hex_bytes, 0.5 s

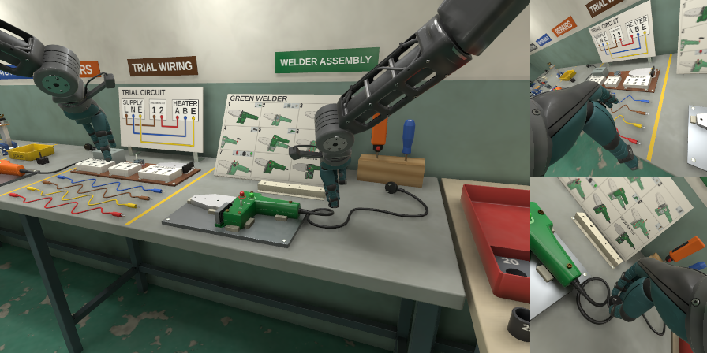R 150 335 696, 14 99 -2, 12 0 99, 15, tips 15 30 124, 24 61 126, 6 60 126, -10 42 57. L -392 204 750, 14 99 7, 37 1 -93, 96, tips 15 12 123, 21 -106 124, 4 -106 125, -13 -107 122. Base. Camera 399, -2 36 93, 100 4 0

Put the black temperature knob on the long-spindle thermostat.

94C7F56E175B802372FE8800800800800800800800800800800800800800800800800800800000800800800800800800800800800800800800800800800
